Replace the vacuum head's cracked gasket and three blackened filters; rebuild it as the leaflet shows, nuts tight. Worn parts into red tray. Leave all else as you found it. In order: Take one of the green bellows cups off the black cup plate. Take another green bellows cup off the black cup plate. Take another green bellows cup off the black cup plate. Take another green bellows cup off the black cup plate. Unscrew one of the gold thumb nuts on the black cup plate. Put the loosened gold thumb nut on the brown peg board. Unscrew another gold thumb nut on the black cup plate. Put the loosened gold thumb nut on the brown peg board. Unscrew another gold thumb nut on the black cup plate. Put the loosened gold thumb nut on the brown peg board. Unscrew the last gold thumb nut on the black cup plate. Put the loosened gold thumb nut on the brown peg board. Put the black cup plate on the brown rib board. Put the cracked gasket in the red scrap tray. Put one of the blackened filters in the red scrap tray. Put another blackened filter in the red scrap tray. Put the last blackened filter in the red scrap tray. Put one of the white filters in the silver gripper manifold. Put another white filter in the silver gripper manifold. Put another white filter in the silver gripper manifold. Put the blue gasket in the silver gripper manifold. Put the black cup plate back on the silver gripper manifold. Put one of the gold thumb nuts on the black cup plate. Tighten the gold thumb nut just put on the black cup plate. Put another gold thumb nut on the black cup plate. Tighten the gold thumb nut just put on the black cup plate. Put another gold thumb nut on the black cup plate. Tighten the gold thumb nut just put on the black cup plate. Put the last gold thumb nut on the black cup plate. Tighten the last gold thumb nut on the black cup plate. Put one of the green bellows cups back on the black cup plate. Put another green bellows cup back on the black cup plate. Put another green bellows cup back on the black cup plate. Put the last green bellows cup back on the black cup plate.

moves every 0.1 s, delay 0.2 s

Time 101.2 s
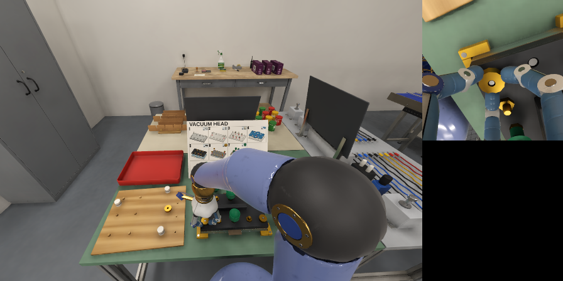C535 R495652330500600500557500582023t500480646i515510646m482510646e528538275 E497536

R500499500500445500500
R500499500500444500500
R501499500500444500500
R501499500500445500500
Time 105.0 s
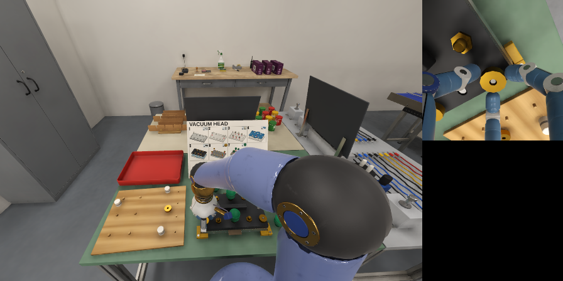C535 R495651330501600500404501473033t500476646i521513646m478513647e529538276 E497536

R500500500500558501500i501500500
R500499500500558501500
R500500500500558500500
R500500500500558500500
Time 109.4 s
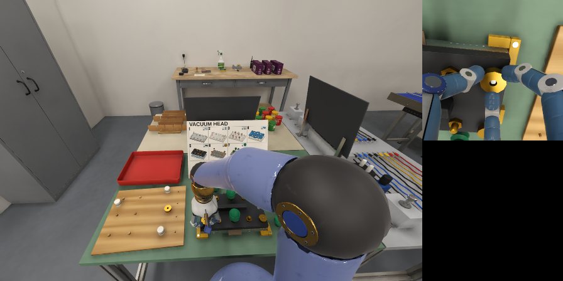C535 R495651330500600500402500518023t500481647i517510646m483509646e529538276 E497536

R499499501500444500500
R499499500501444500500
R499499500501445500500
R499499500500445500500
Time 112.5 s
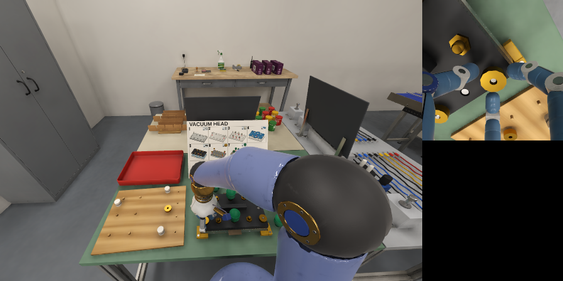C535 R495651330501600500402500480036t500474646i523513646m477513646e530538276 E497536

R500500500500557500500
R500500500500557501500
R500500500500557501500
R500500500500558500500
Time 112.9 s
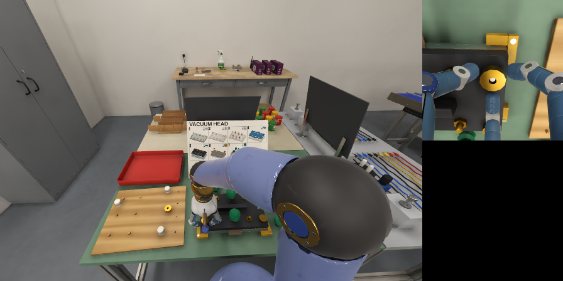C535 R495651330500600500422500562036t500474646i522513646m477513646e529538275 E497536

R500500500500557500500
R500500500500557501500
R501499500500558501500
R500499500500558501500
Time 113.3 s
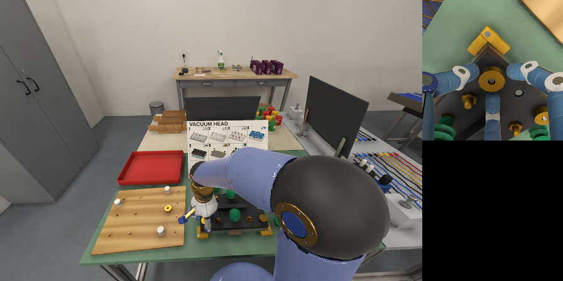C535 R495651330500600500496500600036t500474646i522513646m477513646e529538275 E497536

R500500500500557500500
R500500500500556500500
R500500500500557500500
R500500500500554501500
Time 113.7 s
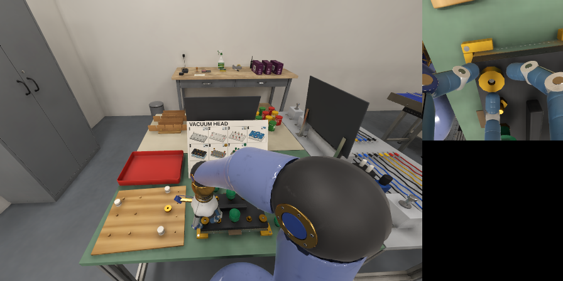C535 R495651330500600500573500568036t500474646i522513646m477513646e529538275 E497536

R500500500500533501500
R500499499500511500500
hold
R500500500
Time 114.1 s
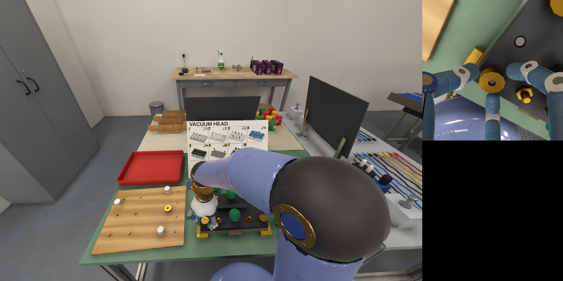C535 R495651330499600500599501512036t500474646i522513646m477513646e529538275 E497536

hold
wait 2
R500501500
hold
hold
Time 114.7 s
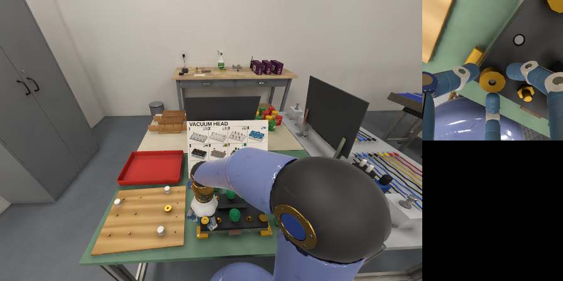C535 R495651330500600500599500512036t500474646i522513646m477513646e529538275 E497536

hold
Rt500504500i496498500m504498500
hold
Rt500504500i496498500
Rt500504500i496497500m504498500
Rt500504500i496497500m504498500
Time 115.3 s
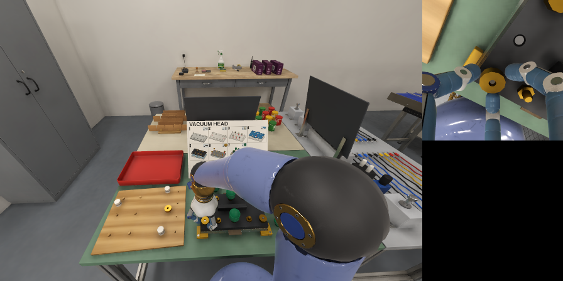C535 R495651330500600500599500513029t500478646i520512646m480512646e529538275 E497536

Rt500499500m504497500
Rt500503499i496498498m504497498
Rt500508496i490494495m509494495
Rt500512494i486492492m513492492
Rt500509496i490494494m511494494
R500499500500487500500
R500499500500464500500i490495495
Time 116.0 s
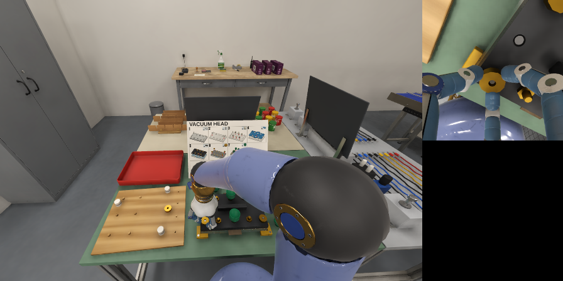C535 R495651330500600500599500513023t500480646i517509646m483510646e529538275 E497536

R500499500500448500500
R501499500500442500500t500510496i488493494m512493494
R501499500500441500500t500511495i487492493m514492492
R501499500500441500500t500512495i486492492m515492492
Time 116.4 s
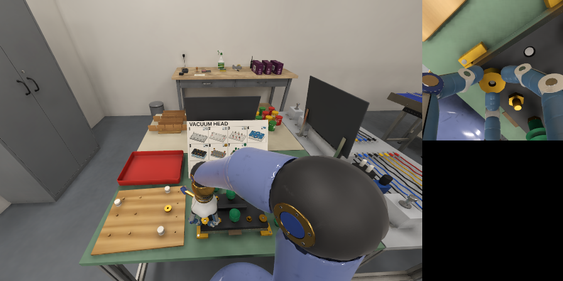C535 R495651330500600500577501564023t500480646i516510646m482510646e529538275 E497536

R501499501501441500500
R501499501501442499500
R501499501500442499500
R501499501500441499500
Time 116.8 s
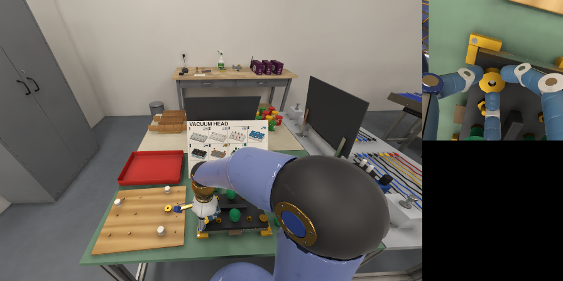C535 R495651330500600500499500600023t500480646i517509646m483510646e529538275 E497536

R501499501500442500500
R501499501500441500500
R500499501500442500500
R500498501500442500500
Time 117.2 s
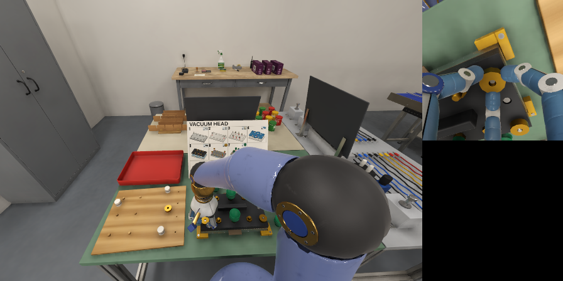C535 R495651330500600500422500563023t500480646i517509646m483510646e530538276 E497536

R500498501501442500500
R500499501501442500500
R500499501500442499500i484493493m513490493
R500499502500441499500
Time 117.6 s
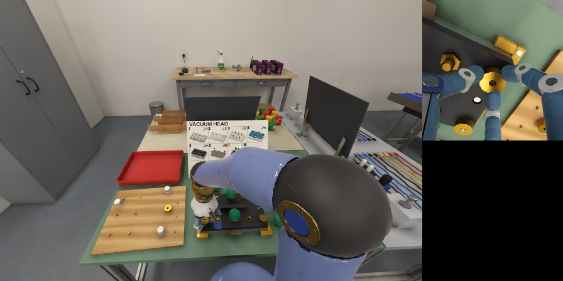C535 R495651330500600500402500481023t500481646i517509646m483510646e530538276 E497536

R500498501500441500500
R500498501500441500500
R499498501501441500500i485492492m515491492
R499497501501442500500
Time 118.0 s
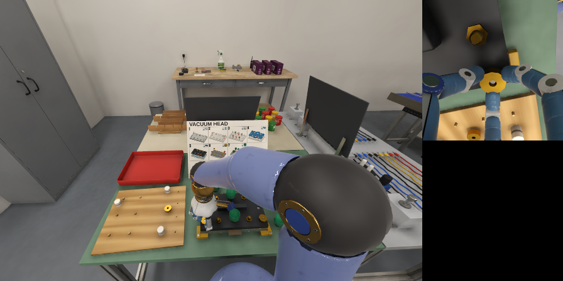C535 R495651330500600500453500412023t500481646i516510646m482510646e530538276 E497536

R499497501500455500500
R500497500500478500500
R500498500
hold
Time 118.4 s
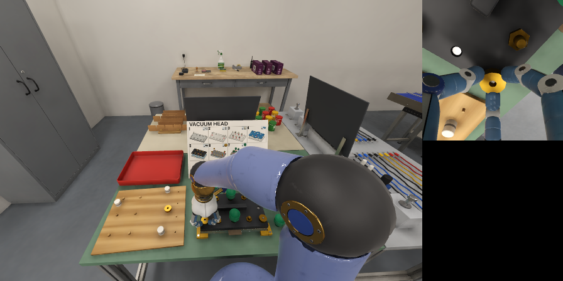C535 R495650330500600500523500403023t500481646i516510646m483511646e531538276 E497536

R500500500
hold
hold
R500498500
R500493500
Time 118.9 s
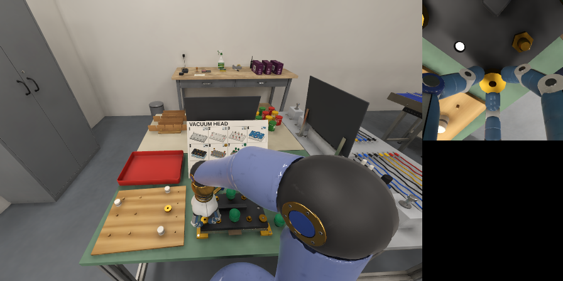C535 R495650330500600500525500403023t500481646i516510646m483510646e531538275 E497536

R498486500500503500500
R490479502500513500500
R480478503500526500500
R468486505500539500500
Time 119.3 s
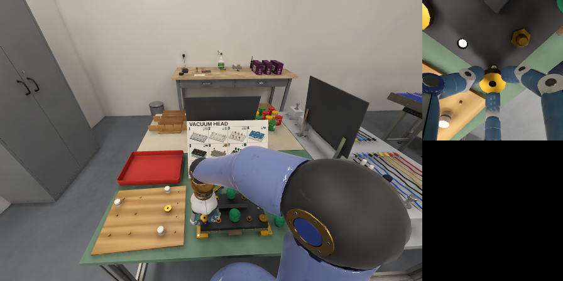C535 R493644331500600500516500401023t500481646i516510646m482510646e531537273 E497536

R459495507500548501500
R456499508500552501500e481507523
R455500507500553501500e477508522
R455500507500553501500e476510520
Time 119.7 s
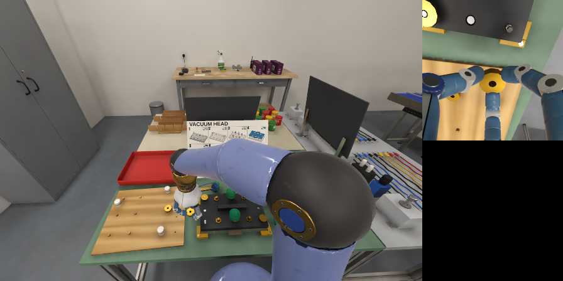C535 R477640333501600500451501413023t500481646i516510646m482510646e526539280 E497536

R456500508500554501500
R455499507500554501500
R456502507500554501500
R461512507500553501500
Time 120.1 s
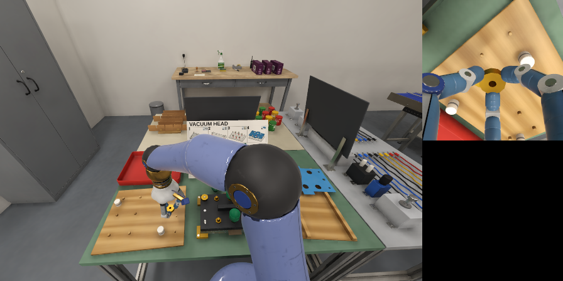C535 R458640337501600500403501474023t500481646i516510646m482510646e514544289 E497536

R468523505501549501500
R481534503501537501500
R494539501501524502500
R500533501501511502500
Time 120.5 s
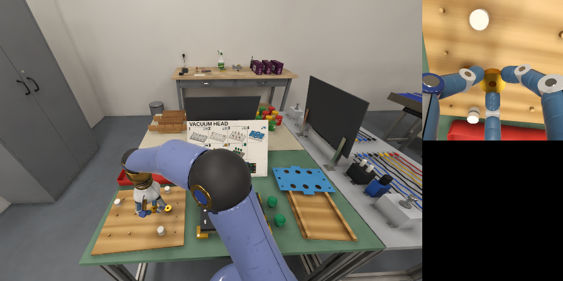C535 R444650339501600499409502542023t500481646i516510646m482510646e502551294 E497536

R501523500500503501500
R501510500
R501503500
hold
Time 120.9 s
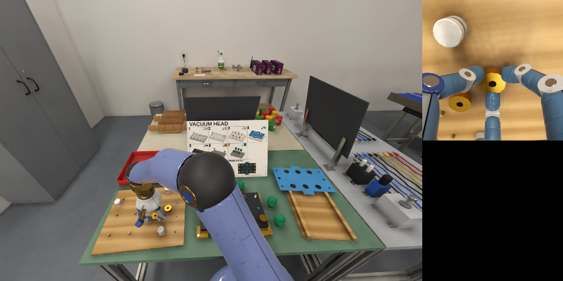C535 R444660339500600500414501551023t500481646i516510646m482510646e499554297 E497536

hold
R500499500500501500500t500507497i490495495m511494495
R500499500500502500500t500502499i498499499m503498499
R500500500500503500500t500499500i501500500m499500500
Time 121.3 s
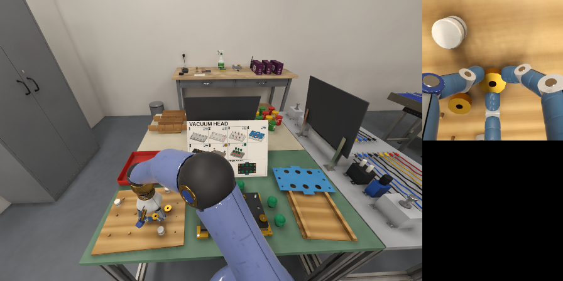C535 R444660339500600500414500551023t500481646i516510646m482510646e499554297 E497536

R501500500t500499500i501501500m499501500
R501499500500501500500t500498500i501501500m498501500
R500497500t500498500i502501500
R500489500t500495500i505503500m496502500
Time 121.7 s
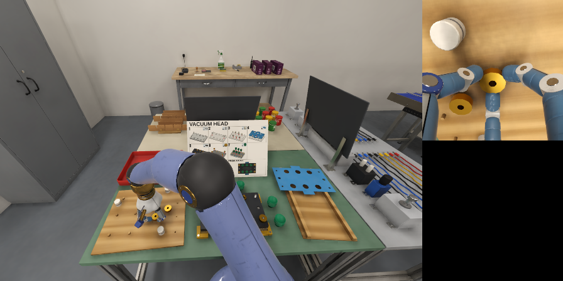C535 R444660339500600500416500554027t500479646i518511646m480512647e499554297 E497536

R500479499t500495500
R501467499i504502500
R503457500500503500500
R514457500500518500500
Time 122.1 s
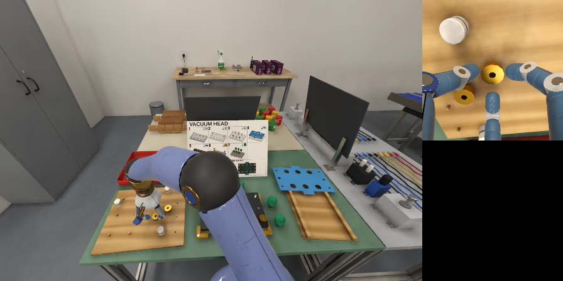C535 R444652339500600500416500554037t500474646i522513646m477513647e501551294 E497536

R527464499500535500500
R539480497499544500500
R546493497499548500500
R550499498499550499500
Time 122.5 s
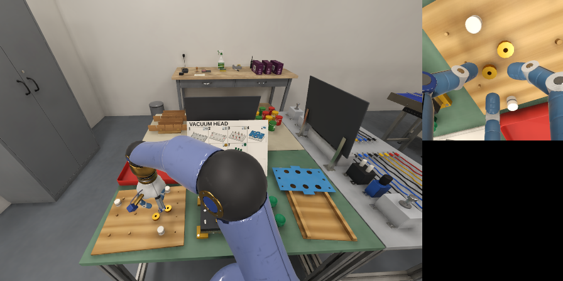C535 R454637338499600500447500585038t500473646i523514646m477514647e510544286 E497536

R551500498499550499500
R550500497500549499500
R550500497500549499500
R551500497499550500500
